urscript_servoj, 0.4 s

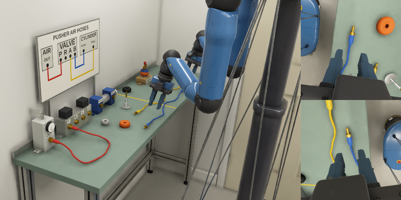R joints 45 -5 114 11 -101 48, 355 -431 110, 23 4 -97, -97 0 -23, 26. L joints -43 -5 113 -17 -106 129, 358 41 107, 21 19 -96, 98 0 21, 30. Torso joints 820. Base. Camera -187 1404 775, 35 -84 -40, -91 -41 6
servoj([0.7838, -0.0908, 1.9912, 0.1951, -1.7589, 0.8336]) # right
rq_move(183) # right
servoj([-0.7453, -0.0924, 1.9755, -0.2906, -1.8470, 2.2485]) # left
rq_move(173) # left
set_torso([0.820])
set_base([0.000, 0.000, 0.0000])

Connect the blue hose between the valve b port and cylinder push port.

servoj([0.5507, -0.1129, 1.8498, -0.1214, -1.5350, 1.0136]) # right
servoj([-0.6797, 0.0097, 1.6552, -0.2869, -1.7977, 2.2194]) # left
rq_move(183) # left
